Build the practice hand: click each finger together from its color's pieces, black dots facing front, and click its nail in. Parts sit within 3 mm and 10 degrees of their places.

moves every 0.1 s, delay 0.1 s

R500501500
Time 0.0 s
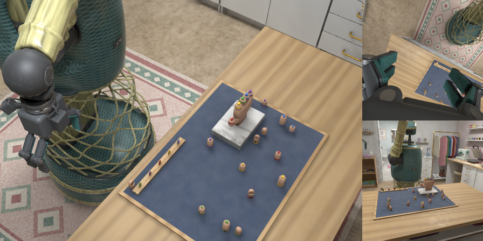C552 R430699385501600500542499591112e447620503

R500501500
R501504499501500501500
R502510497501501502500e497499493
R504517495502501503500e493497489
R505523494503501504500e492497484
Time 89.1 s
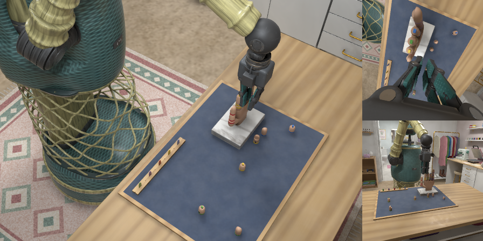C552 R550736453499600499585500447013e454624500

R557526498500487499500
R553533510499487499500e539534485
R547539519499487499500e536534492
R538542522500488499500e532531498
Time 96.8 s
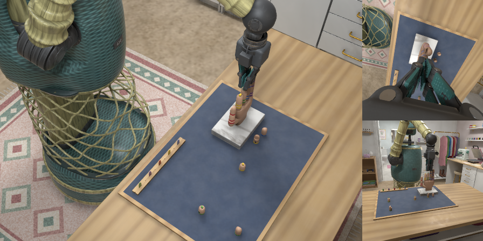C552 R547734471499600499582500443005e447620509

hold
R500499499
R500493496500501500500
R498490488500503500500
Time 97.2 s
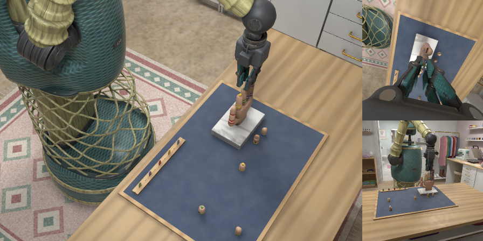C552 R546733471499600499582500443013e447620509

R496495474499507500500
R494506460500512500500
R493518450500518500500
R492528447500523500500e518511481
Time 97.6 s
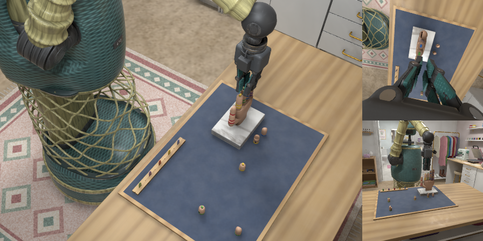C552 R545731461499600499576500435013e447621506

R492534451499526500500e522514482
R493539455499527499500e525517484
R494545461499526499500
R495548468499524500500
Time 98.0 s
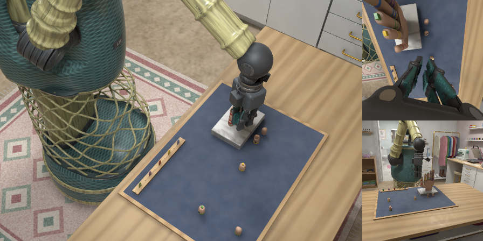C552 R542745438499600500546500411013e456627497

R497547478499520500500
R498542487499515500500
R499533494499509500500
R500525498
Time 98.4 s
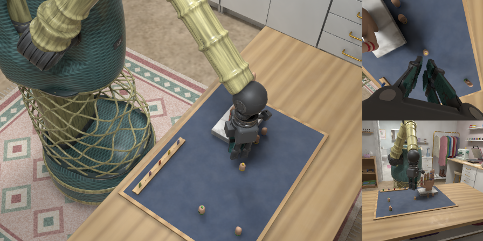C552 R540765428498600500518500402013e468636493

R500517500
R500511501
R500506501
R500504501
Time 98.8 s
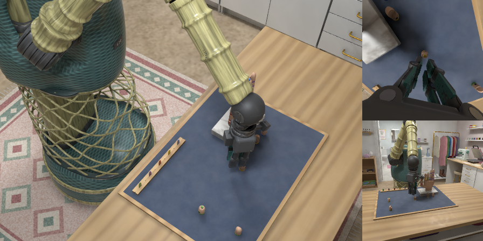C552 R540773427498600499514500401013e472639491

hold
R500501500
hold
hold
R502506501
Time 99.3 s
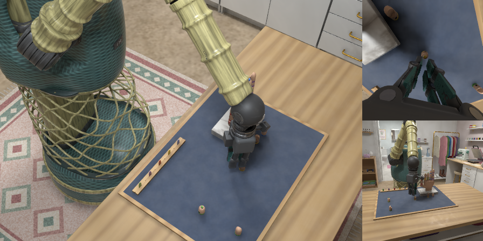C552 R540774427498600499515500401013e473639491

R505511502500499500500
R504511501
R501507500
R500503500
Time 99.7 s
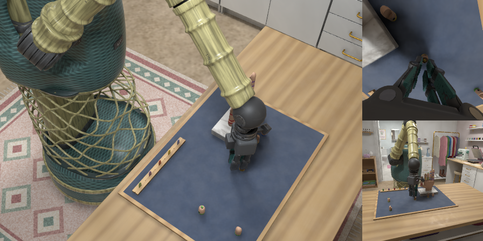C552 R542777427498600499515500401013e475641490

hold
R500501501500500500487
hold
R500501500
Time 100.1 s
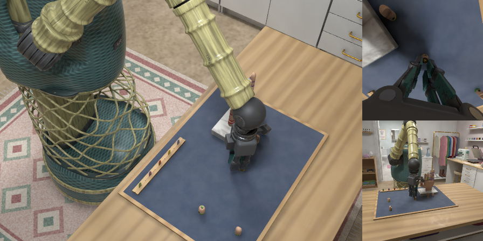C552 R542777427498600499515500401013e475642490

hold
hold
hold
R500498500e496497496
R500493500e494495498
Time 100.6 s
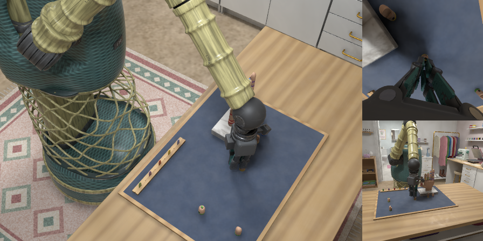C552 R542777427498600499515500401006e475642490

R500486501500499500500e493493503
R500481503500498500500e491491506
R501474505500492500500e486487506
R501468508500485500500
